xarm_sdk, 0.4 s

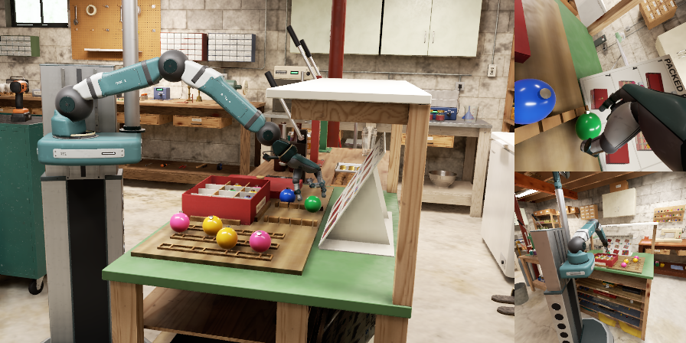R 276 726 906, 32 11 -94, -9 99 9, 43, tips 15 6 124, 15 86 126, 6 43 74. Base. Camera 1797 217 1308, -96 21 -20, 21 98 3
arm.set_servo_cartesian([275.7, 725.9, 906.5, 174.6, 19.3, -176.5])
arm.set_gripper_position(384)
arm.move_thumb(15.1, 6.4, 124.2)
arm.move_index(14.8, 86.3, 125.6)
arm.move_middle(6.4, 43.3, 74.0)
base.move(0.0, 0.0, 0.0)

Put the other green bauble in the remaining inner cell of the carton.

arm.set_servo_cartesian([278.9, 727.3, 888.4, 174.4, 19.2, -176.4])
arm.set_gripper_position(385)
arm.move_thumb(15.1, 6.6, 124.2)
arm.move_index(14.7, 86.4, 125.6)
arm.move_middle(6.4, 43.3, 73.7)
